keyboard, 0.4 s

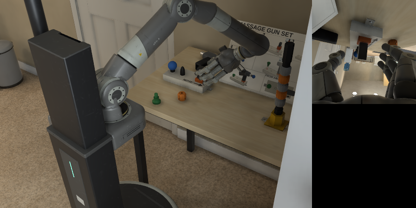R 181 891 1474, -70 61 36, -41 7 -91, 103, tips 0 -69 177, 30 58 178, 0 57 178, -30 57 178. Base. Camera 992, -4 59 81, 100 6 0

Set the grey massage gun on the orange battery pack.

> a9 r30 w15 k3 q11 l11 x28 thumb 0 12 0 index 0 -8 0 middle 0 -8 0 ring 0 -8 0
